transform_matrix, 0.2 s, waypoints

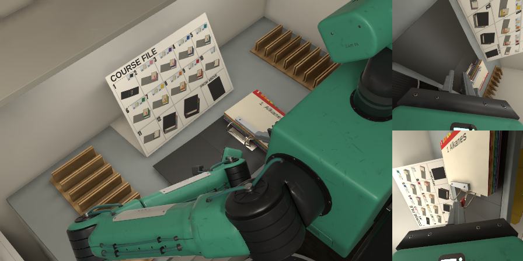R 370 -174 942, 86 -1 -50, -50 1 -86, 0. L 373 -11 960, 53 -42 -74, 35 -68 64, 20. Base. Camera -86 574 2086, 42 -43 -79, -72 -70 0
right matrix: -0.016 -0.503 0.864 0.370 -1.000 0.008 -0.013 -0.174 0.000 -0.864 -0.503 0.942; gripper: 0.000
left matrix: 0.774 0.351 0.527 0.373 0.596 -0.683 -0.421 -0.011 0.213 0.640 -0.738 0.960; gripper: 0.020
base: 0.000 0.000 0.000

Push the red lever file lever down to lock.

right matrix: -0.015 -0.504 0.864 0.356 -1.000 0.008 -0.013 -0.173 -0.001 -0.864 -0.504 0.926
left matrix: 0.653 0.360 0.666 0.347 0.734 -0.517 -0.440 0.032 0.186 0.776 -0.602 0.938
